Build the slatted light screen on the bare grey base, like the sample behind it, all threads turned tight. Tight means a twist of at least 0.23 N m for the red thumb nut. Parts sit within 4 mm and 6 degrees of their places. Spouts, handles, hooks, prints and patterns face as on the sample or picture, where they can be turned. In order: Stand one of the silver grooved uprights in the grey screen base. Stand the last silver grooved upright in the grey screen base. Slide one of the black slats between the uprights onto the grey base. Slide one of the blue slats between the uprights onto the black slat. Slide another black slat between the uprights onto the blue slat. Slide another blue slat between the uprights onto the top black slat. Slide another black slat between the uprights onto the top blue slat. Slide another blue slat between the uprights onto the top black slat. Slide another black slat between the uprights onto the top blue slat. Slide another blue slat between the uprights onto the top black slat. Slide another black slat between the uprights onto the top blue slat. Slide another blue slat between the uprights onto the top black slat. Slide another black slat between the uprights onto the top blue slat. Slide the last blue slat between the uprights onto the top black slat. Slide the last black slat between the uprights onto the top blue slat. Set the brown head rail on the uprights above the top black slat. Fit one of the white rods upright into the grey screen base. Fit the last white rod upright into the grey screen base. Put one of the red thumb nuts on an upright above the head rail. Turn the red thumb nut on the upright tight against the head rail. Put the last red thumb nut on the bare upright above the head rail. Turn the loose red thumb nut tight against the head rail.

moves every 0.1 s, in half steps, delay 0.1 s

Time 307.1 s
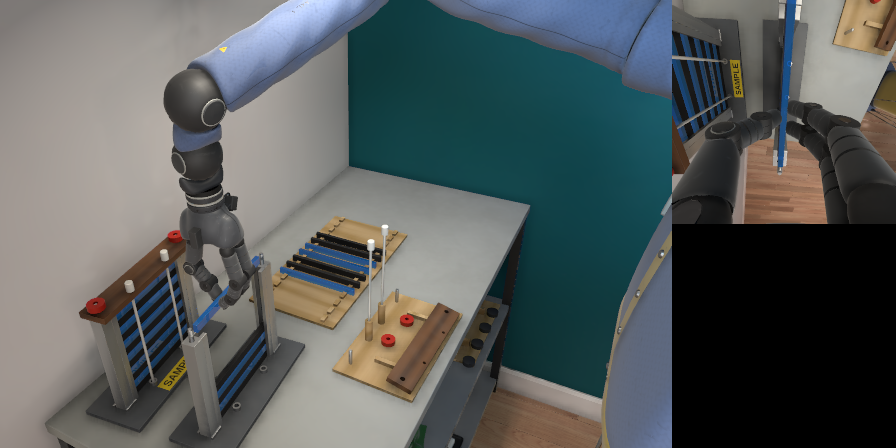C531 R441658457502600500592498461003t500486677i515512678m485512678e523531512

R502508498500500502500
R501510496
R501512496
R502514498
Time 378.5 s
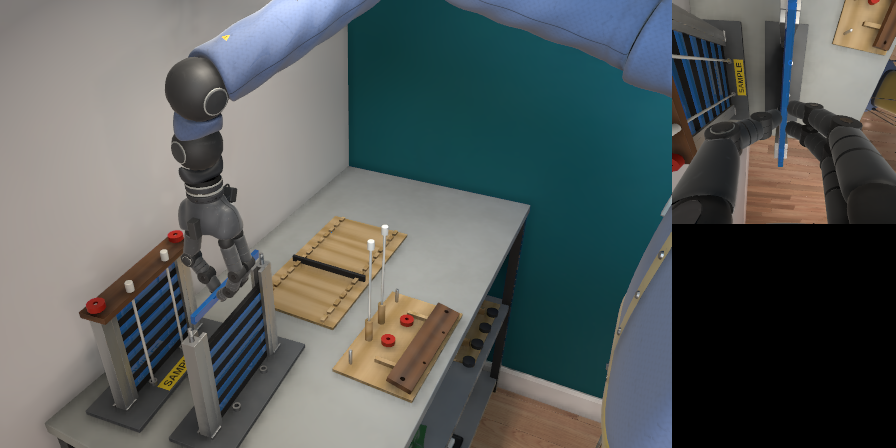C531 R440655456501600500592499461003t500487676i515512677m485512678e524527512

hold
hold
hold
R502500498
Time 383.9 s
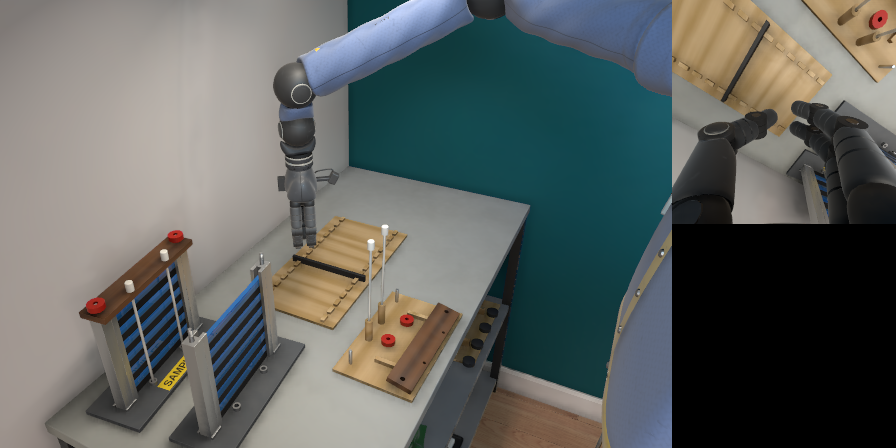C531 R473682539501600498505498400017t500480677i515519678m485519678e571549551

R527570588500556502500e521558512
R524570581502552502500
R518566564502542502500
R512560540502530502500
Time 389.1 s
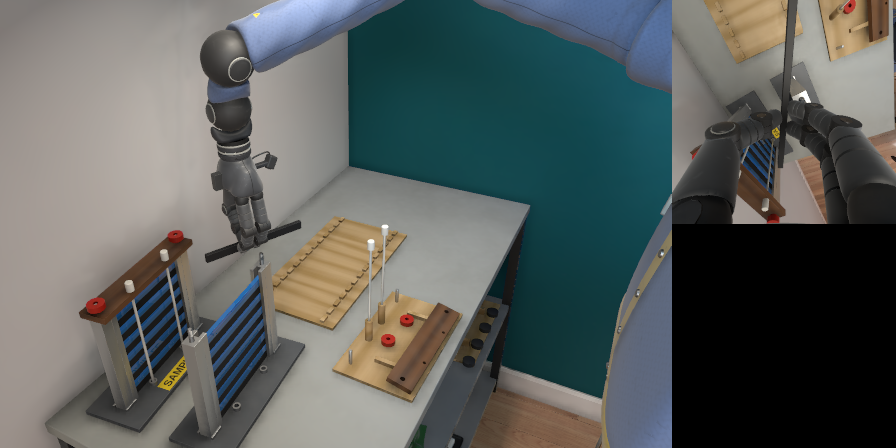C531 R447653493501600499559498419003t500487676i515512678m485512678e542530530

R480472384500452500500
R483478383500452500500
R487484390500456500500
R493498420500466500500
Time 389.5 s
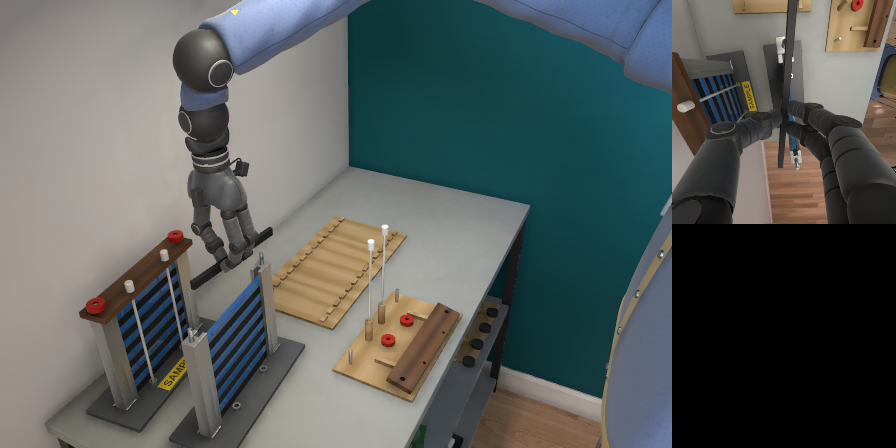C531 R442646465501600500586499448003t500487676i515512678m485512678e530523518

R496514450500476500500
R500532478498488500500
R501544494
R502546500e489530498
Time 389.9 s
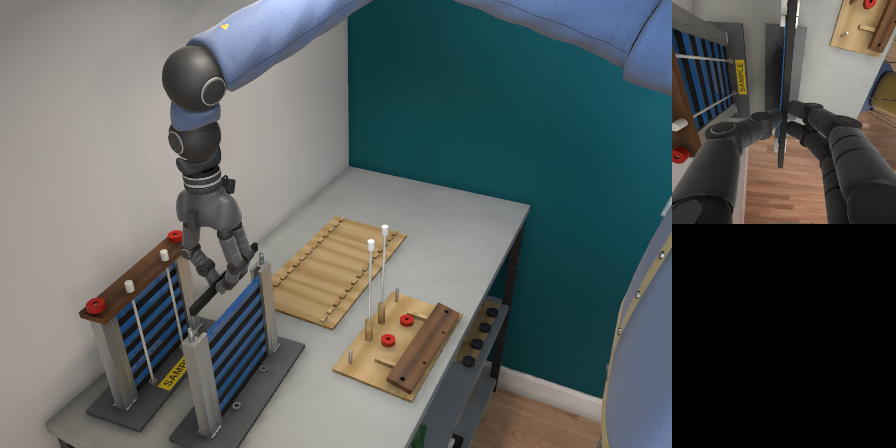C531 R441651456502600500592498462003t500487676i515512678m485512678e525524511

R502538498
R501522496
hold
hold
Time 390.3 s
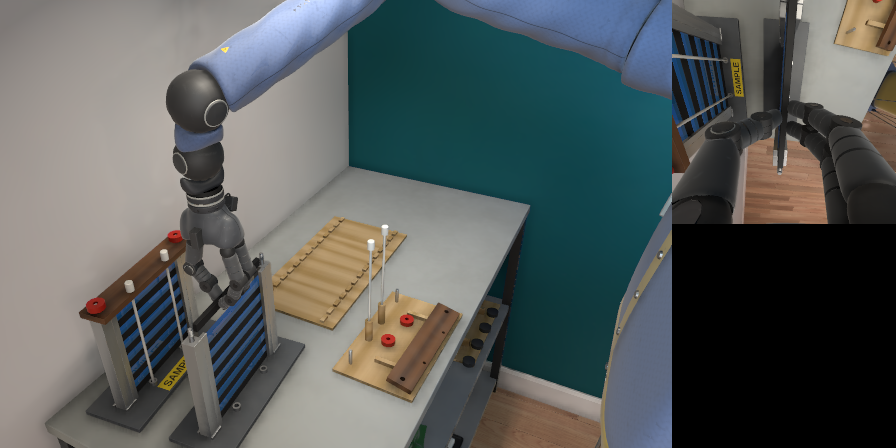C531 R441659456502600499592498462003t500487676i515512678m485512678e523529511

hold
Ri500487494
hold
hold
R502502498502500500500
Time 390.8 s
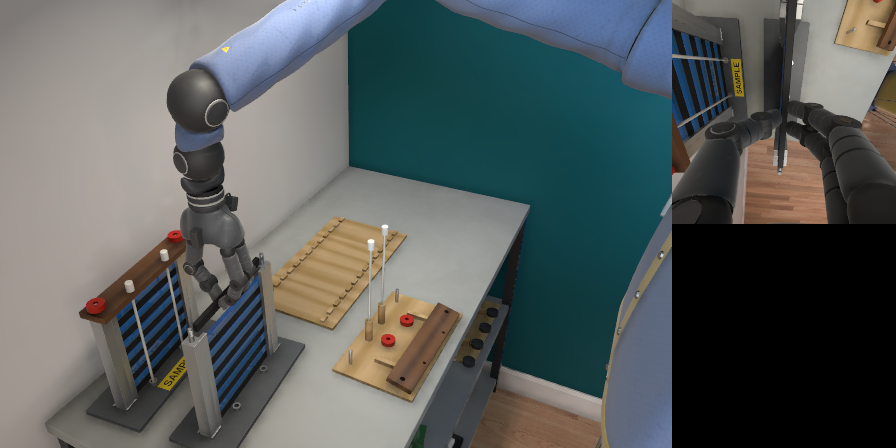C531 R441658457501600499592499462003t500487676i515512677m485512678e523529511

R502506498
R502508498
R500508498
R500510498
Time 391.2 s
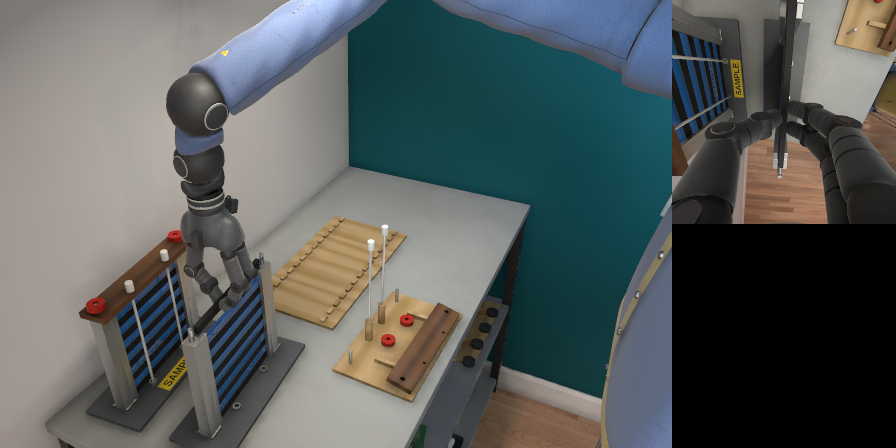C531 R441660457502600500592499462003t500487676i515512677m485512678e523530511

R501512496
R501514496
R502514498
R502516498
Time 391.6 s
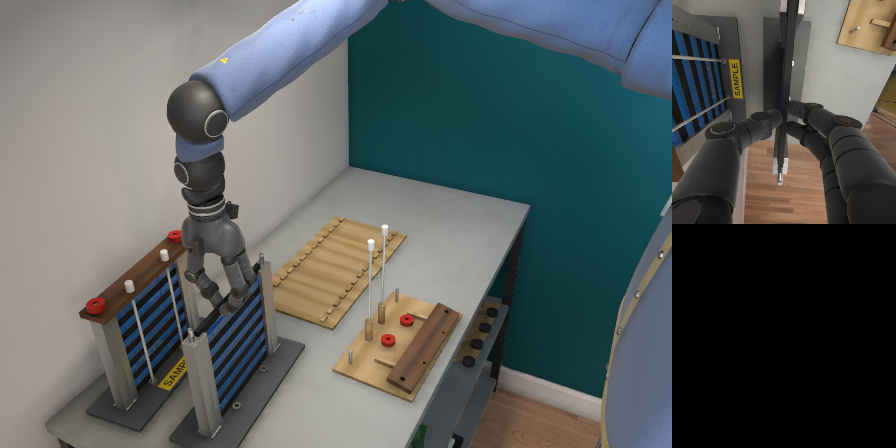C531 R440663457501600500592499462003t500487676i515512677m485512678e522532511

R502512498
hold
hold
hold
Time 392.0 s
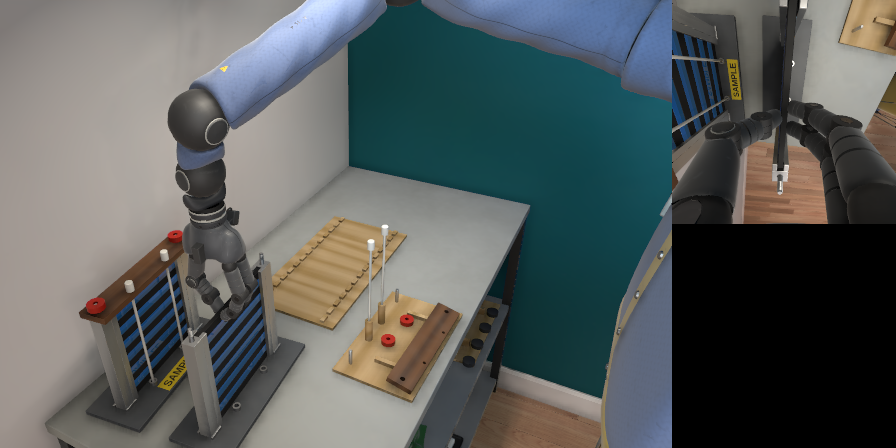C531 R441666457502600500592499462003t500487676i515512677m485512678e522534511

Rt500512495i500490496m500490496
Rt500504499i500497499m500497499
Rt500499500i500501500m500501500
Rt500498500i500502500m500502500
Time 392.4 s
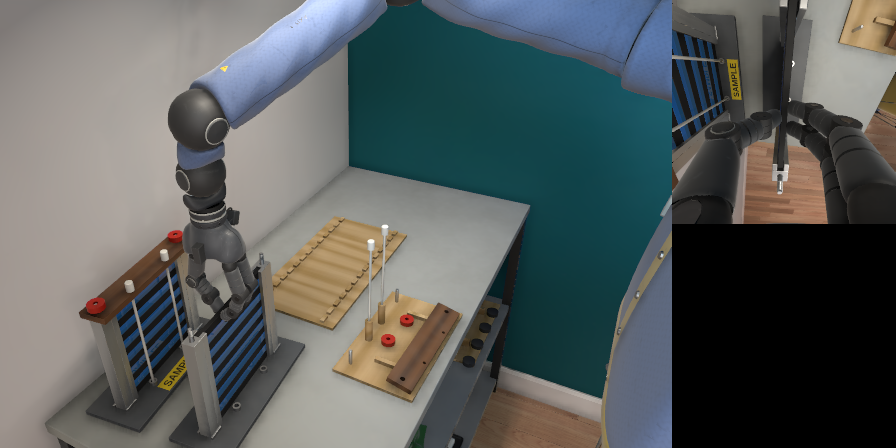C531 R441666457501600500592499462005t500486677i515513678m485513678e522534511

Rt500497500i500503500m500503500
Rt500496500i500504500m500504500
Rt500488500i500512500m500512500
R501498496t500481500i500519500m500519500
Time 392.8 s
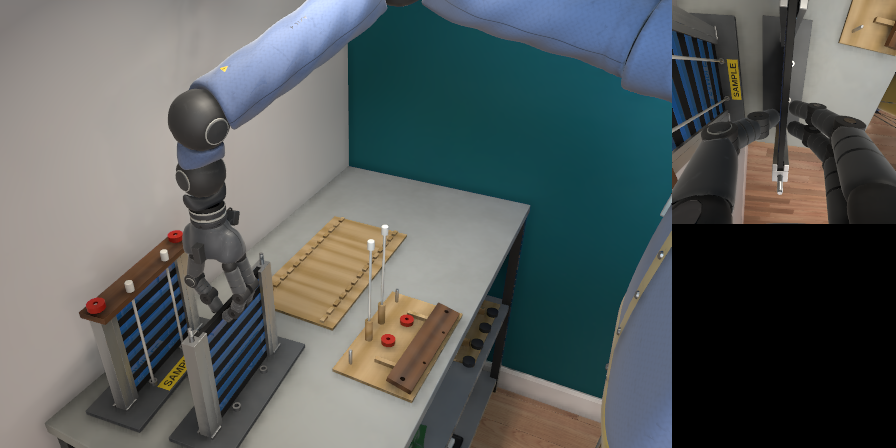C531 R441666457502600500592499462013t500482677i515517678m485517678e522534511

Rt500476500i500524500m500524500
hold
hold
hold
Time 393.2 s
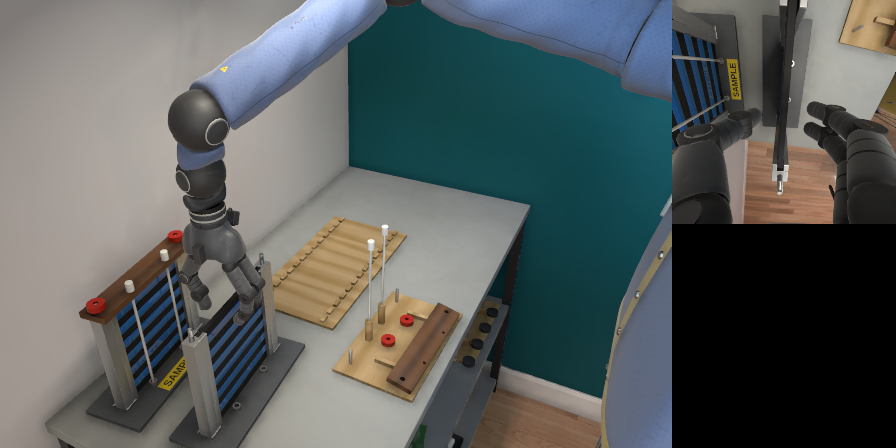C531 R441666457501600500592499462058t500459677i515539678m485539678e522534511

R502494498
R502476498
R506456499
R527448501500500502500
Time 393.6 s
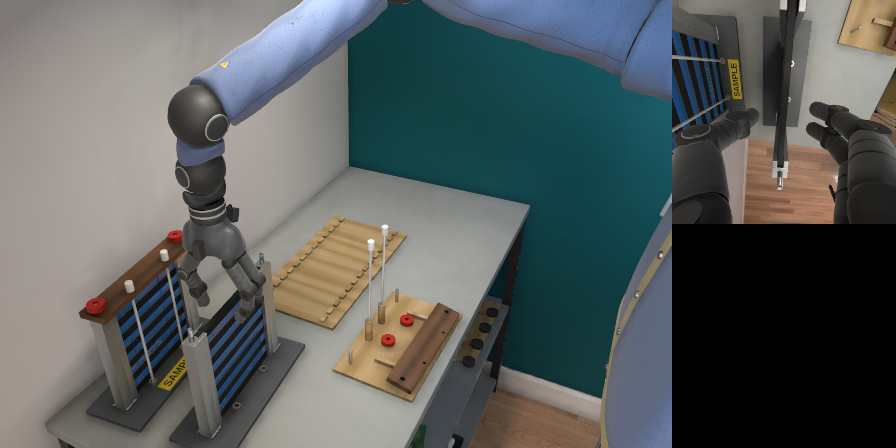C531 R441664457501600500592499462065t500456677i515543678m485543678e522533511

R556456503
R585484510503500504500e550482549
R604514512503500504500e556496556
R612532511501502504500
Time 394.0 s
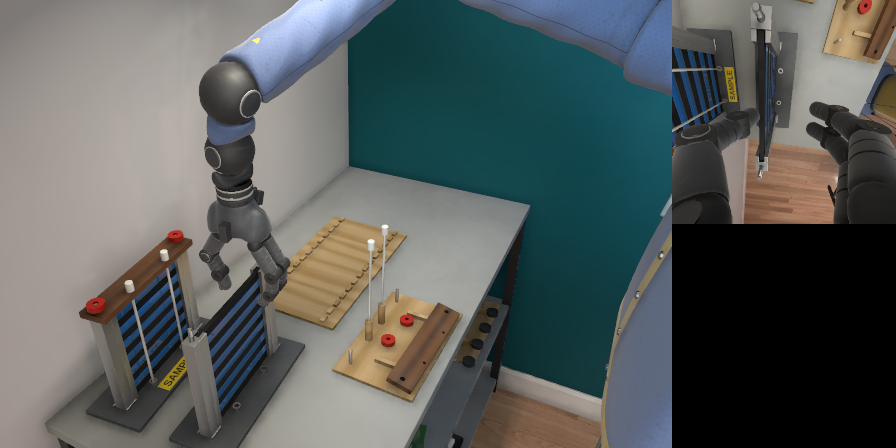C531 R454657459499600501592502462065t500456677i515543678m485543678e530527519

R612538513501502504500
R611542513502504502500
R610544511502504502500e552528549
R608546510500506502500e551530545
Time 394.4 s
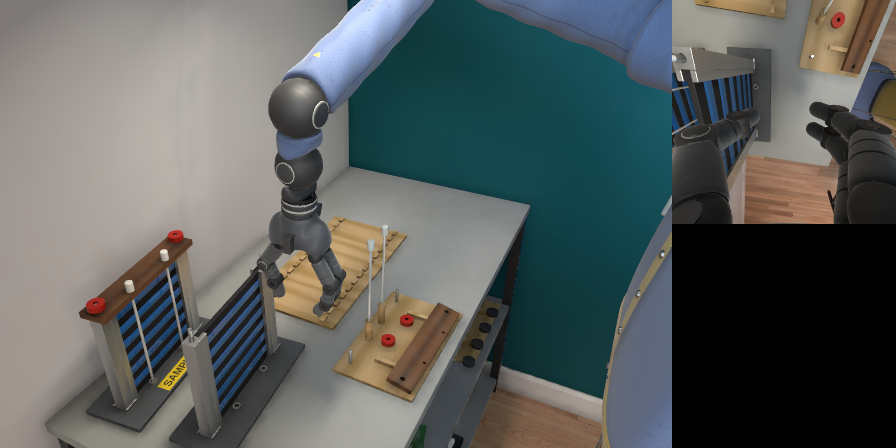C531 R478666462495600503591505460065t500456677i515543678m485543678e543530531

R606548510500506502500
R606550512500506502500
R607550514500508502500
R604550521502508502500e561540543
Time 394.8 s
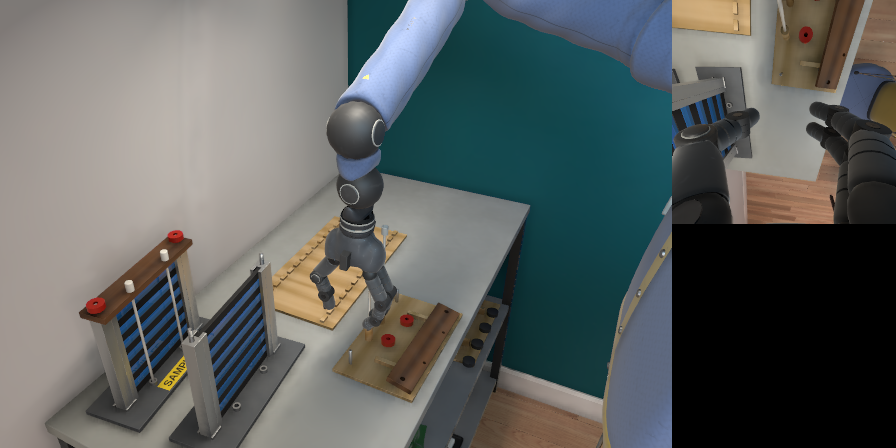C531 R501677465493600503589508456065t500456677i515543678m485543678e554537541

R601552527502506502500e565540540
R595554539502504502500e580546546
R591554548500504502500e595546549
R586556557500504502500
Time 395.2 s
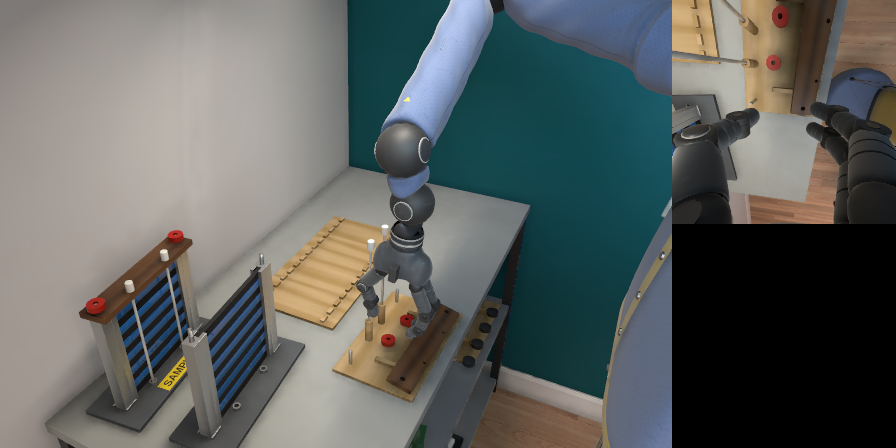C531 R521689473491599505587510452065t500456677i515543678m485543678e568546550

R577554560
R565558551500502500500
R546556538502502502500e604582531
R527550521502502502500e585592518
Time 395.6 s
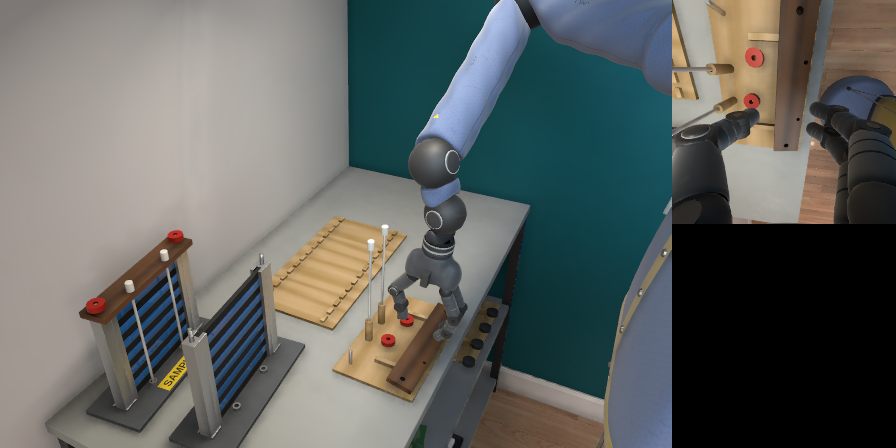C531 R535700484491599505586511450065t500456677i515543678m485543678e589556559

R514542508e549560511
R504524499e521528504
hold
hold
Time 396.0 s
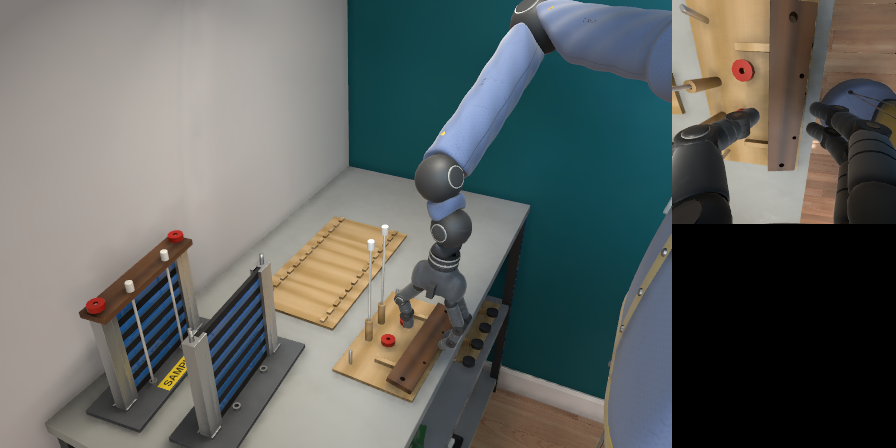C531 R539709487490599506586511450065t500456677i515543678m485543678e599569561

hold
R500510498
R500524498
R500528498
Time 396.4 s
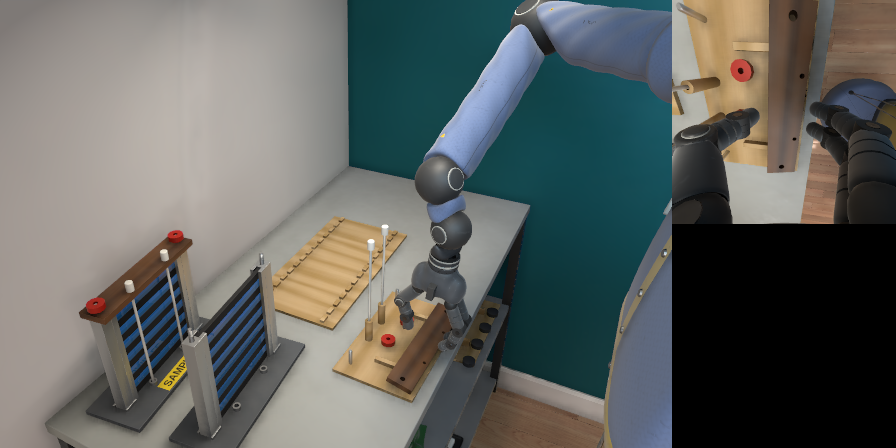C531 R539711488490599506586511450065t500456677i515543678m485543678e599570561

R500524498
R500520498
R502518498
R501510496
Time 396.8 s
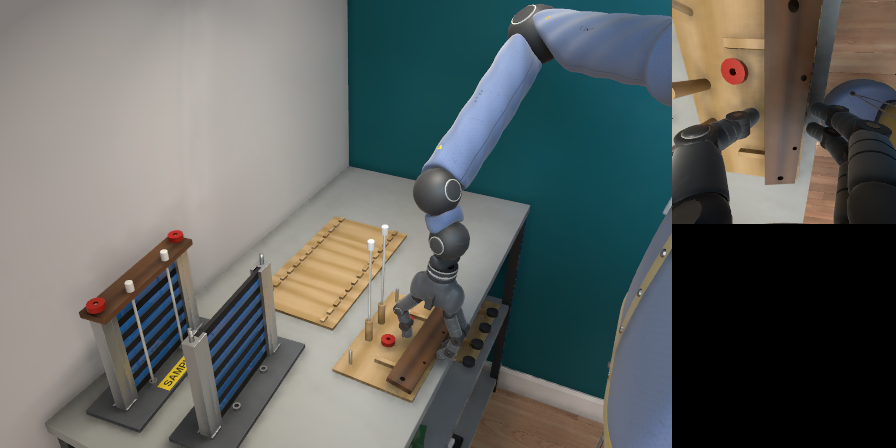C531 R539716488490599506586511450065t500456677i515543678m485543678e598574560

hold
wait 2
Rt500505500i500495500m500495500
hold
Rt500505500m500495500
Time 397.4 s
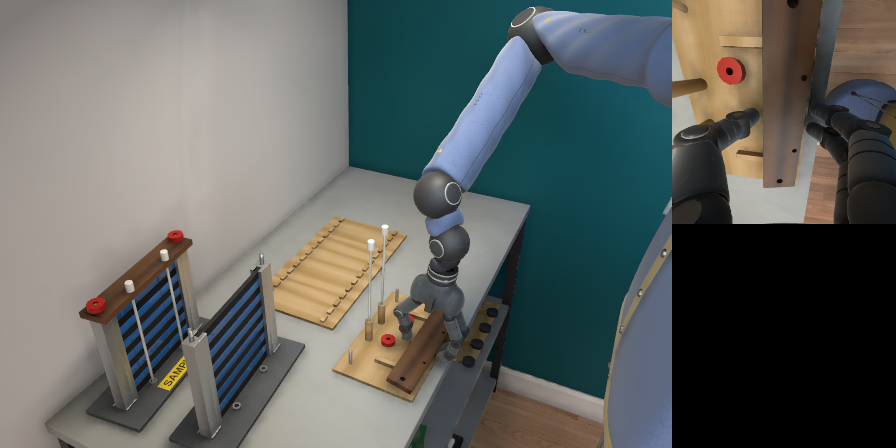C531 R539718487490599506586512450063t500457677i515542678m485542678e598575560

Rt500505500i500495500m500495500
Rt500505500i500495500m500495500
Rt500501500i500500501m500501500
Rt500508498i500495499m500495499
Rt500517495i500488497m500488497
Rt500523493i500483496m500482496
